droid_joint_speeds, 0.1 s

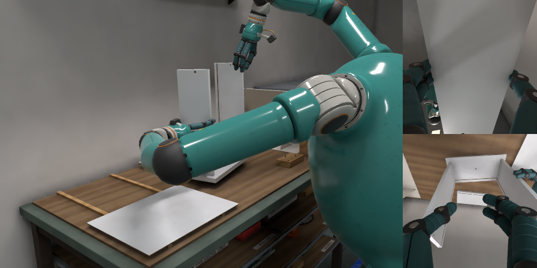R joints 144 61 -89 99 114 -87 -32, 468 -89 406, 31 3 -95, -17 98 -3, 40, tips 0 -29 145, 12 28 146, -12 28 146. L joints 59 63 -49 91 -7 44 -11, 537 87 227, 16 -98 6, 99 16 -1, 110, tips 0 67 145, 12 -61 147, -12 -61 147. Torso joints 451. Base. Camera -258 976 480, 64 -73 -24, -76 -65 -3

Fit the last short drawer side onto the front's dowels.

[0.09, 0.41, -0.06, 0.26, -0.18, 0.05, 0.19, 0.68, 0.000, 0.000, 0.000, 0.000, 0.000, 0.000, 0.000, 0.000, 0.000, 0.34, -0.21, -0.18, -0.58, -0.12, 0.56, 0.15, 0.24, 0.000, 0.000, 0.000, 0.000, 0.000, 0.000, 0.000, 0.000, 0.000, 0.002, 0.000, 0.000, 0.00]
